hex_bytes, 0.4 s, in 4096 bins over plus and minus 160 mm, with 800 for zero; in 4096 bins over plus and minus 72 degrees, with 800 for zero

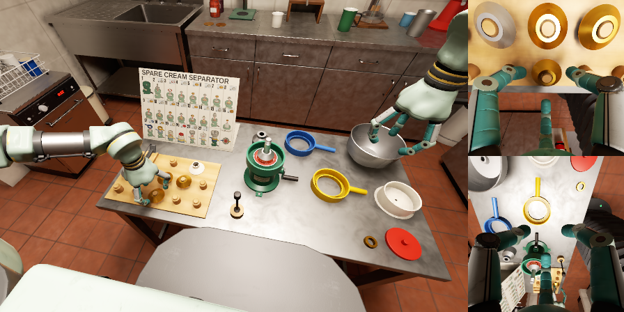R 383 342 336, 0 100 0, -61 0 -79, 54, tips 0 -35 147, 30 17 147, -30 17 146. L -278 586 339, 0 100 0, 94 0 33, 67, tips 0 42 147, 36 -21 147, -36 -21 147. Base. Head 11 50. Camera 1412, 0 77 64, 100 0 0

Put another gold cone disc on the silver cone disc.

8008008008008008009F08008008008008008008008008007F880894580080080085F800800800800800800800800800800800800800800
